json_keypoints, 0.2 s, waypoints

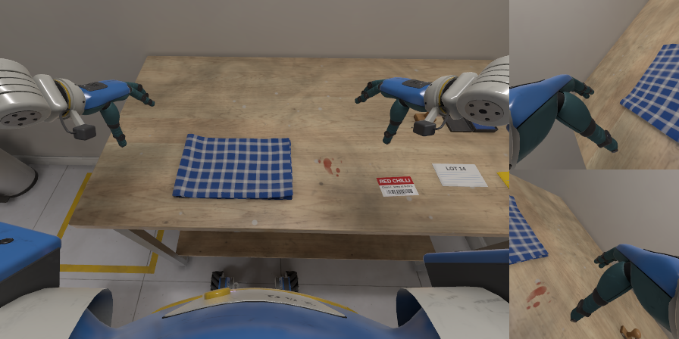R 499 -278 1063, 16 6 -98, 92 34 17, 96, tips 15 -12 123, 21 106 124, 4 106 125. L 490 273 1063, 16 -6 -99, -92 34 -17, 96, tips 15 12 123, 21 -105 124, 4 -106 125. Base. Head 0 58. Camera 121 0 1443, 53 0 -85, 0 -100 0
{"right": {"points": [479.2, -285.2, 1181.0, 445.1, -297.4, 1052.7, 552.4, -258.2, 1073.0], "thumb": [14.8, -12.2, 123.0], "index": [21.3, 106.0, 124.1], "middle": [4.0, 106.4, 125.3]}, "left": {"points": [471.1, 279.8, 1181.7, 436.6, 292.8, 1053.6, 543.7, 252.9, 1073.2], "thumb": [14.9, 12.1, 123.0], "index": [20.9, -105.3, 124.3], "middle": [3.7, -106.5, 125.2]}, "base": [0.0, 0.0, 0.000], "head": [-0.001, 1.012]}

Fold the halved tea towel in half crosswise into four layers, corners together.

{"done": true}
